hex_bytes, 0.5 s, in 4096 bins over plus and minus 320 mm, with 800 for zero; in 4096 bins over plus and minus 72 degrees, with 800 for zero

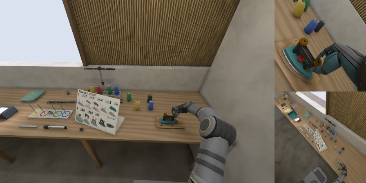R 312 674 590, 0 100 1, -23 0 97, 18, tips 11 17 105, 15 58 105, 6 37 59. Base. Camera 1575, 0 59 81, 100 0 0

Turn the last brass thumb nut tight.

800800800800800800FFF8128747F97FC78E7E8800800800800800800
